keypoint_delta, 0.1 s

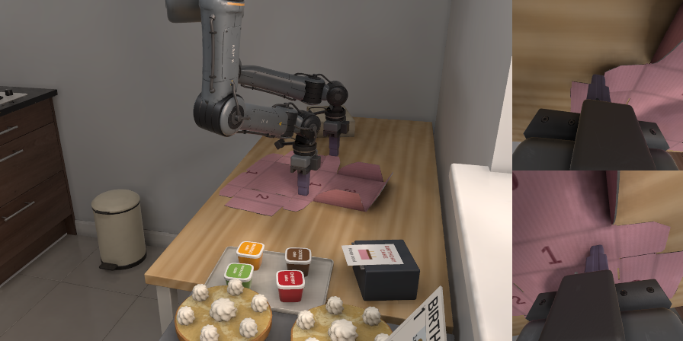R 129 634 1316, 0 100 0, -46 -1 -89, 0. L 255 606 1557, 3 100 4, -45 5 -89, 0. Base. Camera 648, -1 39 92, 100 2 0

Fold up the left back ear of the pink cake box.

R500507499501500500501500500 L501503501498500498498500498 B500500500
